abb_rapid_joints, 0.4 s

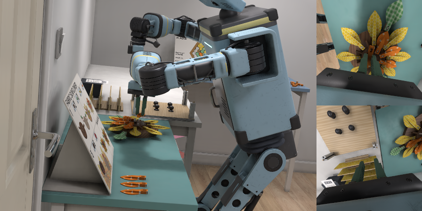R joints 122 73 -98 121 -86 91 -132, 404 -355 202, 0 0 -100, 1 100 0, 28. L joints 93 9 -86 102 73 -94 -11, 383 -33 90, 0 0 -100, 97 -22 0, 12. Torso joints 450. Base. Camera 513 1969 587, -10 -97 -22, -99 7 11
T_ROB_R: MoveAbsJ [122.2,72.8,-97.9,120.5,-86.0,90.6,-132.1], vmax, fine, tool0;
T_ROB_R: g_MoveTo 28.5;
T_ROB_L: MoveAbsJ [93.2,9.1,-86.4,102.5,72.7,-94.4,-10.9], vmax, fine, tool0;
T_ROB_L: g_MoveTo 11.5;
Set_torso [449.6];
Set_base [0.0,0.0,0.0];

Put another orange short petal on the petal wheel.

T_ROB_R: MoveAbsJ [122.1,72.7,-97.9,120.5,-86.0,90.6,-132.1], vmax, fine, tool0;
T_ROB_L: MoveAbsJ [93.2,-3.7,-89.2,88.8,72.0,-91.1,-20.0], vmax, fine, tool0;
T_ROB_L: g_MoveTo 6.5;
Set_base [0.0,0.1,0.0];
